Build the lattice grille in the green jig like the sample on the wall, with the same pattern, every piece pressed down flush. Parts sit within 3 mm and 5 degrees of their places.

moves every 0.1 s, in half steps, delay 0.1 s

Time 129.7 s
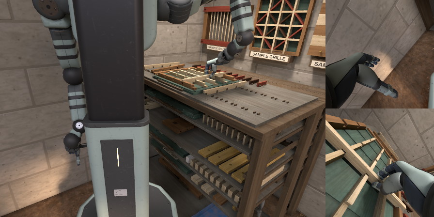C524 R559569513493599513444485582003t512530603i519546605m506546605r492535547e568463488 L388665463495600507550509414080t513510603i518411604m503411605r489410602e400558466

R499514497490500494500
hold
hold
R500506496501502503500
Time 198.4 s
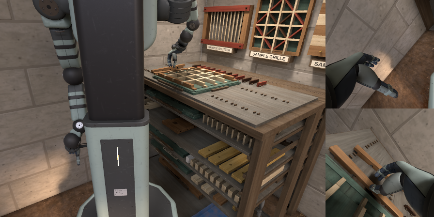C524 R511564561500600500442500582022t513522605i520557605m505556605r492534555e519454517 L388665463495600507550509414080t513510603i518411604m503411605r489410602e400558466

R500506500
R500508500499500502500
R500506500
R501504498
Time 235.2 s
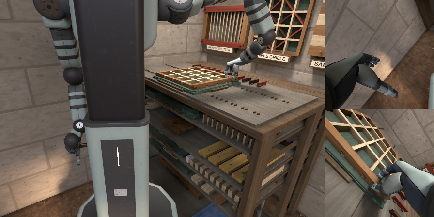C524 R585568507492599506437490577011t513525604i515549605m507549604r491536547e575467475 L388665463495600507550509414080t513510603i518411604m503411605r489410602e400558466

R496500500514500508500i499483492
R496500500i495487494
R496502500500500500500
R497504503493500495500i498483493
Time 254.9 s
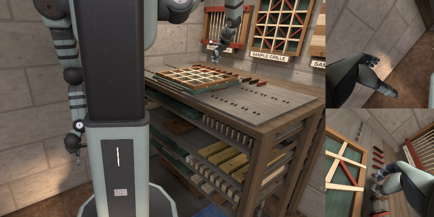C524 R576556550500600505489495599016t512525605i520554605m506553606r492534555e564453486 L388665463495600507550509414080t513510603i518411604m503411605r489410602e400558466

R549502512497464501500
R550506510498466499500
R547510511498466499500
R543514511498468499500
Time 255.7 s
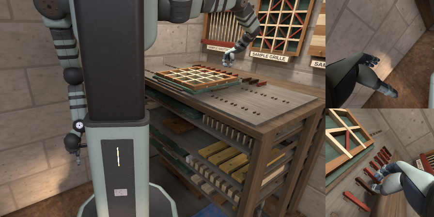C524 R596562554500600500444500583016t512525605i520554605m506553606r492534555e572481489 L388665463495600507550509414080t513510603i518411604m503411605r489410602e400558466

R501510498500498500500
hold
R497498497
hold
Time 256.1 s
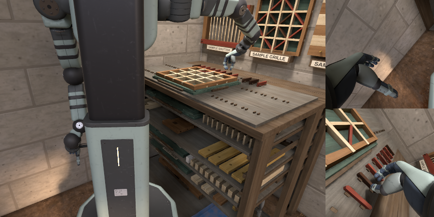C524 R598565554500600499442501582016t512525605i520554605m506553606r492534555e572486489 L388665463495600507550509414080t513510603i518411604m503411605r489410602e400558466

hold
R496504498503500499500
R496514498
R494526498502502501500
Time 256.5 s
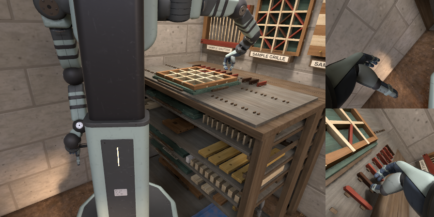C524 R598566554500600500442500581016t512525605i520554605m506553606r492534555e572486489 L388665463495600507550509414080t513510603i518411604m503411605r489410602e400558466

R494532498502502501500t501502500m500497500
R496526498t501505500i500496501m500494500
R496518498m500494500
R496508498t500505500i500495500m500494500
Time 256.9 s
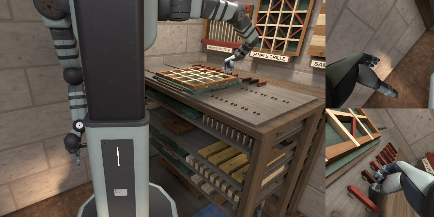C524 R598572554500600501443499582011t513527605i520552606m506549606r492534555e572492489 L388665463495600507550509414080t513510603i518411604m503411605r489410602e400558466

Rt500505500i500493499m500494499
R497498497t499500500i500493500m500499500
Ri500494500m499499499
Rt501510497i499497498m499495497
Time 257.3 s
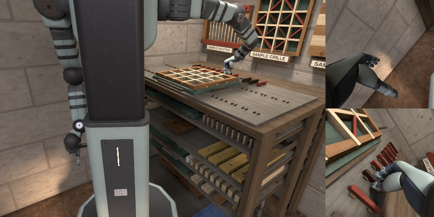C524 R598573554500600501443499582006t512528605i521546607m506547606r492534555e572493489 L388665463495600507550509414080t513510603i518411604m503411605r489410602e400558466

Rt502518494i498495497m499491496r500500498
Rt503524490i497492495m499489495
Rt503522491r500500497
R497496497
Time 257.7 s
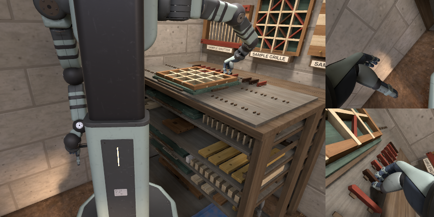C524 R598573554500600501443499582003t513531604i520546605m505546606r492534554e572493489 L388665463495600507550509414080t513510603i518411604m503411605r489410602e400558466

Rt502520492i498490496r500500498
R495496496r500500498
hold
Rr500500498
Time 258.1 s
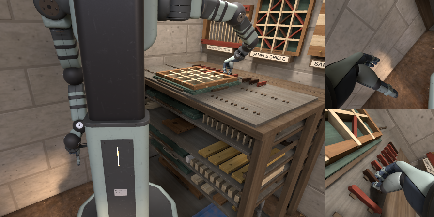C524 R597573554500600501443499582003t512531604i520546605m505546606r492534551e572493489 L388665463495600507550509414080t513510603i518411604m503411605r489410602e400558466

hold
R498490499r500500498
R498480499
R497466497
R493452495501498498500r500501499
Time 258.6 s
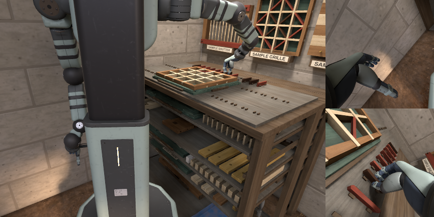C524 R597571554500600501443499582003t512531604i520546605m505546606r492534549e572491489 L388665463495600507550509414080t513510603i518411604m503411605r489410602e400558466

R480446490500490500500
R458448481498482504500
R440460473497474507500
R428474470495468507500r500501499
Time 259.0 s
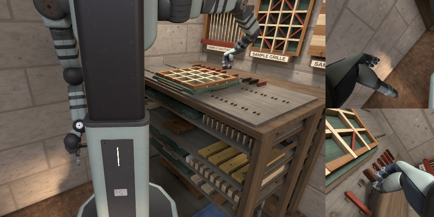C524 R593562553499600501437499577003t512531604i520546605m505546606r492535548e572480489 L388665463495600507550509414080t513510603i518411604m503411605r489410602e400558466

R424486469493464506500
R424494469493464508500
R424498469493466508500
R423498471493466506500
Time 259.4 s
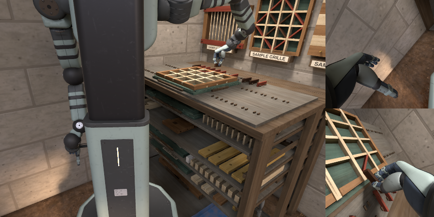C524 R576558547494600496419498558003t512531604i520546605m505546606r492536547e568471492 L388665463495600507550509414080t513510603i518411604m503411605r489410602e400558466

R422496470493466506500
R422498470493466506500
R426498474493466506500e473484524
R431500474491468505500
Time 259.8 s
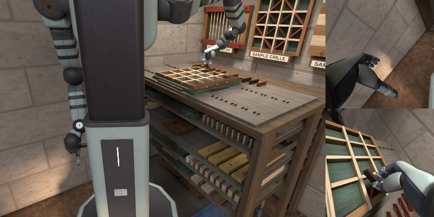C524 R559558541492599489407496536003t512531604i520546605m505546606r492536547e562466498 L388665463495600507550509414080t513510603i518411604m503411605r489410602e400558466

R440502478492474503500
R452506480495480502500
R467510486497486501500
R483514493497492501500
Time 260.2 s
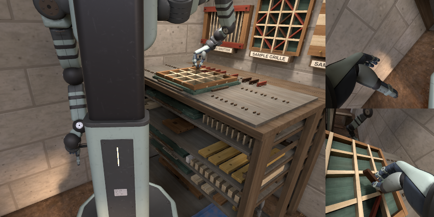C524 R546559536492598482401495516003t512531604i520546605m505546606r492536547e555463504 L388665463495600507550509414080t513510603i518411604m503411605r489410602e400558466

R493512495
hold
hold
R498498499
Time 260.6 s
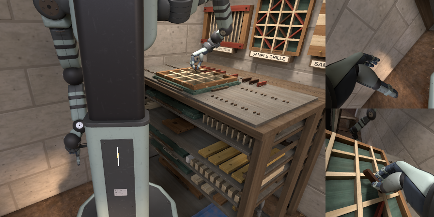C524 R544562535492598480401494512003t512531604i520546605m505546606r492536547e554465505 L388665463495600507550509414080t513510603i518411604m503411605r489410602e400558466

R498498499
R501500498504500500500
R504502495509498499500i497489496
R504506495509496499500
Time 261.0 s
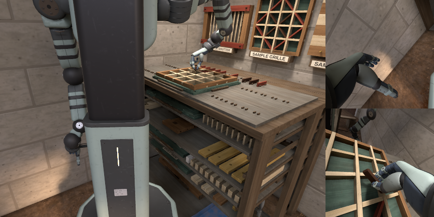C524 R544562535492598481401494512003t512531604i520546605m505546606r492536547e554465505 L388665463495600507550509414080t513510603i518411604m503411605r489410602e400558466

R501510498
R499510502503500499500
R501504509507500499500
R501502509513500499500
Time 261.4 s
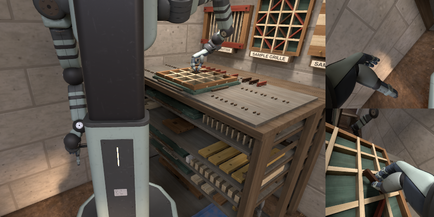C524 R545564536493599485401494510003t512530605i520546606m505545606r492536547e554466506 L388665463495600507550509414080t513510603i518411604m503411605r489410602e400558466

R498504499522502498500
R497504497526504495500
R496502498519506495500
R494502498512508496500
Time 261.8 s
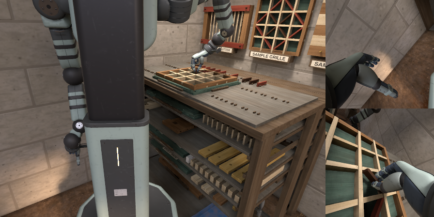C524 R545565536495600499401495511003t513531605i520546606m505545606r492536547e553464505 L388665463495600507550509414080t513510603i518411604m503411605r489410602e400558466

R494500500510508496500
R496502498508506497500t500520492i498489495
R496502498505502498500
R499502497
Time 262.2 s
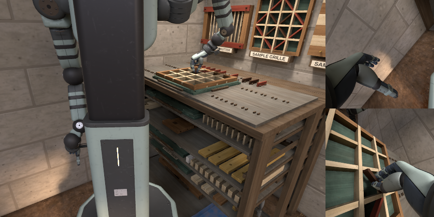C524 R544566536497600507401496515002t513530605i520545606m505545606r492536547e552461505 L388665463495600507550509414080t513510603i518411604m503411605r489410602e400558466

R502504496500498500500
hold
hold
hold
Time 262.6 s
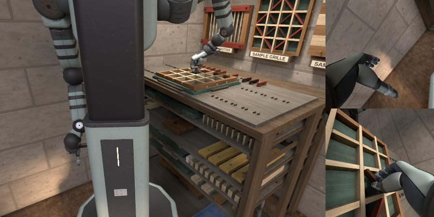C524 R544567536497600508401496514002t513530605i520545605m505545606r492536547e552461505 L388665463495600507550509414080t513510603i518411604m503411605r489410602e400558466

R501504498499498502500t502530485i496485492m499486492
R501506498496496505500t505538477i495480489m499481488
R501514498t505539476
R501520498497500503500i494480489m498482489
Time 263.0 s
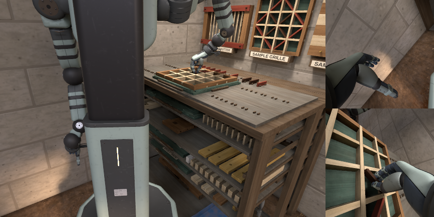C524 R544567536496600506401495513002t513531605i521545605m506545605r492536547e553463505 L388665463495600507550509414080t513510603i518411604m503411605r489410602e400558466

R500526500
R500526500497500501500
R501518498
R501514498
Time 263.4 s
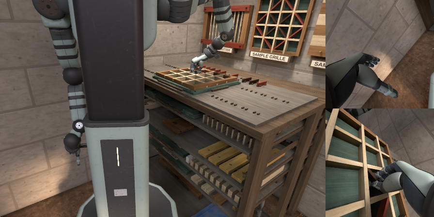C524 R544570536494600505401493513001t512531604i520545605m505545605r492536547e554467506 L388665463495600507550509414080t513510603i518411604m503411605r489410602e400558466

Rt506538476i496481490m498480487
hold
R501512498
R499506497
R499500497t504530484i497486493m498485491
R499498497t501511496i499495498m499494497
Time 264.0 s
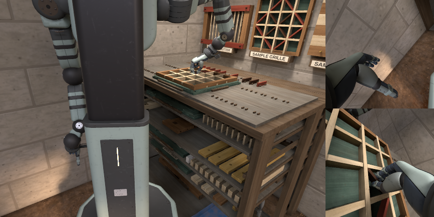C524 R544570536494600505401494513001t513531604i519545605m506545605r492536547e554467506 L388665463495600507550509414080t513510603i518411604m503411605r489410602e400558466

Rt500499500i501500500m499500500
Ri501500500m499500500
Ri501501500m500500499
Rt500500499m501501500
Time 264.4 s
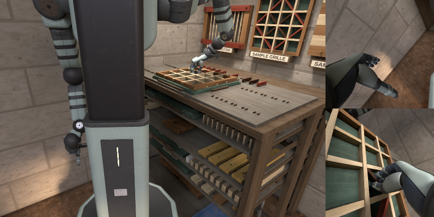C524 R544570536494600504401494513006t513529605i519547606m505547606r492536547e554466506 L388665463495600507550509414080t513510603i518411604m503411605r489410602e400558466

Rt500498499i500503499m501503499
Rt500494499i500507499m500508499r500499502
Rt500495500r500499504
Rt500498501i500504501m500504501r500499504
Ri500501501m500500501r500499505
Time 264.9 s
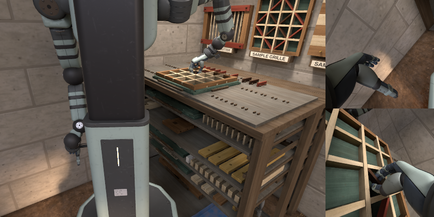C524 R544570536494600504401494513016t513524604i520553605m505553605r492535549e554466506 L388665463495600507550509414080t513510603i518411604m503411605r489410602e400558466

R498490499r500499505
R498482499t500501500i500499500
R497472497
R497462497
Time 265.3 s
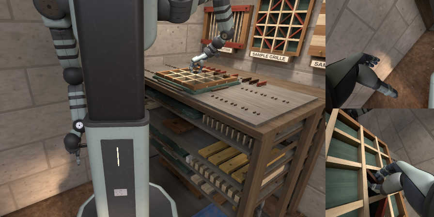C524 R544569536494600504401494513017t513524605i520554605m506553606r492534555e554465505 L388665463495600507550509414080t513510603i518411604m503411605r489410602e400558466

R499456497
R499458497
R500468496
R499480497
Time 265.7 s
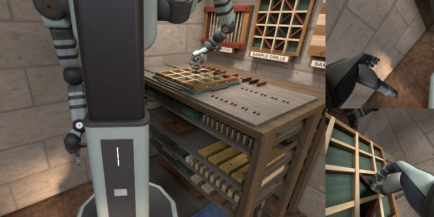C524 R544560536494600504401494513016t513525605i520554605m506553606r492534555e552458503 L388665463495600507550509414080t513510603i518411604m503411605r489410602e400558466

R499490497
hold
hold
R496498498
hold
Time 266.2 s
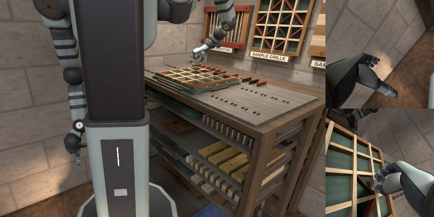C524 R544558535494600504401493513016t513525605i520554605m506553606r492534555e552456502 L388665463495600507550509414080t513510603i518411604m503411605r489410602e400558466

hold
hold
R498500499
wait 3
B504502500
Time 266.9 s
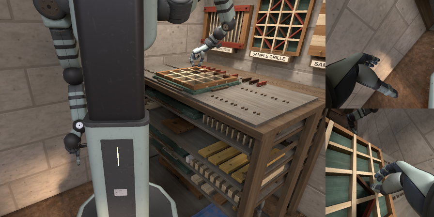C524 R544558536494600504401493513016t513525605i520554605m506553606r492534555e552456502 L388665463495600507550509414080t513510603i518411604m503411605r489410602e400558466

B514508501
R496498500 B528515502
B538520502
R492500510499500497500 B540521502
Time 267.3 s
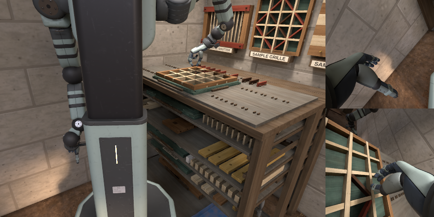C524 R541557540494600505401493513016t513525605i520554605m506553606r492534555e548456509 L385665468495600508550509414080t513510603i518411604m503411605r489410602e396558471

B534518502
B522512502
hold
hold
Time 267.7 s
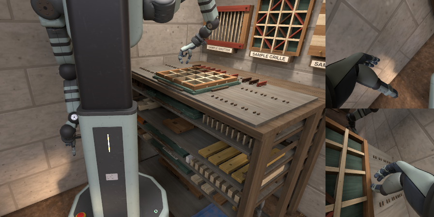C524 R529558558495600504401495512016t513525605i520554605m506553606r492534555e538456523 L374666483496600507551508414080t513510603i518411604m503411605r489410602e386558485

hold
hold
hold
hold
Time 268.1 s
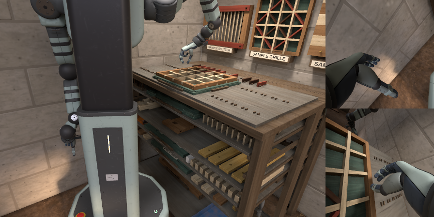C524 R531557555494600505401494512016t513525605i520554605m506553606r492534555e538456523 L375665481495600507551509414080t513510603i518411604m503411605r489410602e387558484

hold
hold
hold
hold
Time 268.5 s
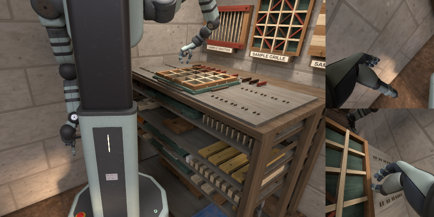C524 R530558556495600504401494512016t513525605i520554605m506553606r492534555e538456523 L375665482495600507551509414080t513510603i518411604m503411605r489410602e386558485

hold
hold
hold
hold
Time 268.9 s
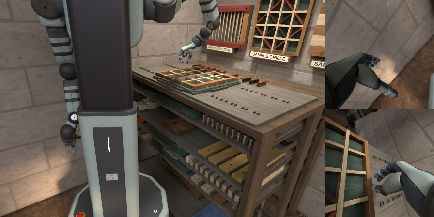C524 R530558556495600504401494512016t513525605i520554605m506553606r492534555e538456523 L375665482495600507551509414080t513510603i518411604m503411605r489410602e386558485

hold
hold
R503498503500502500500
R510498508500506500500
R518498514500512500500
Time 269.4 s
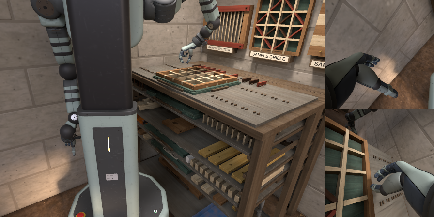C524 R531558557495600504401494513016t513525605i520554605m506553606r492534555e538456523 L375665482495600507551509414080t513510603i518411604m503411605r489410602e386558485

R526498521499518497500
R535498531499522497500
R543498542499526497500
R550500546498532499500
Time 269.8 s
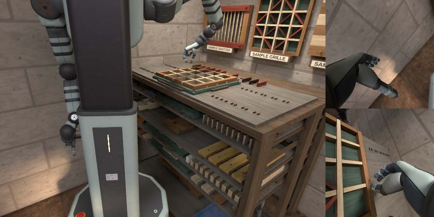C524 R538557563496600504404495528016t513525605i520554605m506553606r492534555e542458521 L375665482495600507551509414080t513510603i518411604m503411605r489410602e386558485

R555500551498534499500
R558498554499536497500
R555498555499536497500
R553500554497534497500
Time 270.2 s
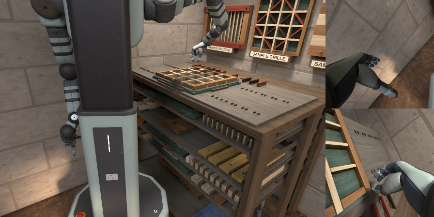C524 R551558575498600503415497552016t513525605i520554605m506553606r492534555e548465518 L375665482495600507551509414080t513510603i518411604m503411605r489410602e386558485

R554502552497534497500
R552506552498534499500
R547514548498530499500
R539522537501524498500
